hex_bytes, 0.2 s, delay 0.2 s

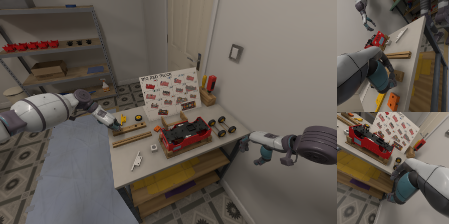R 371 544 333, 0 100 0, -33 0 94, 48, tips 21 24 153, 34 92 154, 9 92 155. L -325 624 557, 16 97 20, -92 7 39, 0, tips 24 -46 133, 27 -69 136, 9 -55 82. Base. Camera 663, 0 66 76, 100 0 0

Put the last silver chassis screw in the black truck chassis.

80080080080080080098A8008008008008008008008008006F4635747800800800FFF800800800800800800800800800800800800
